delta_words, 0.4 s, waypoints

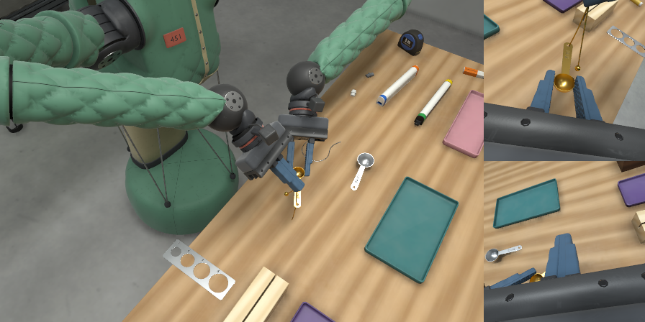R 114 635 440, 68 61 -40, -57 10 -82, 0. L 133 701 524, -9 53 -84, -99 -1 10, 27. Camera 782, 1 79 62, 100 -1 0

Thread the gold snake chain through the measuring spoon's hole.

R right 14 down 15 near 59 tipnear 5 tipleft 2 open 1 L right 16 down 14 near 58 tipaway 0 close 27
